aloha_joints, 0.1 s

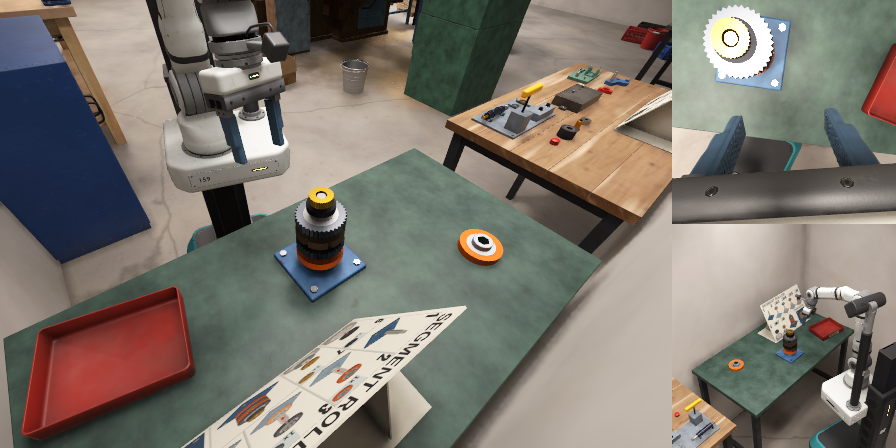R joints -8 1 111 2 56 158, 502 70 287, 20 5 -98, 49 -87 5, 70. Torso joints 441. Camera 955 -1 569, -63 30 -71, 38 92 5
[-0.145, 0.016, 1.943, 0.031, 0.975, 2.753, 0.64, 0.441]

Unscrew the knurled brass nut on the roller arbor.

[-0.228, 0.162, 1.777, 0.013, 1.093, 2.846, 0.64, 0.441]
